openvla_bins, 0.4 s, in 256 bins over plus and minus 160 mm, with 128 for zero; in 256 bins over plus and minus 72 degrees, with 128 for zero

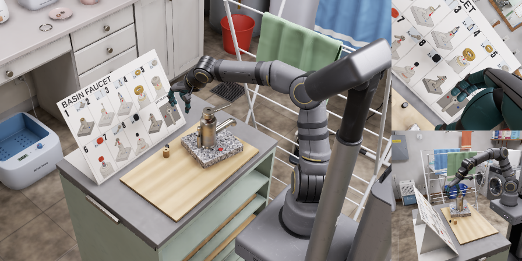R -50 -79 1619, 2 74 67, -73 -45 52, 46, tips 13 10 104, 20 68 105, 6 69 105. Base. Camera 1212, 0 -75 -66

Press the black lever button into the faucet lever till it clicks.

104 181 175 126 124 126 146 128 128 128 128 128 128 128 128 128 128 128 128
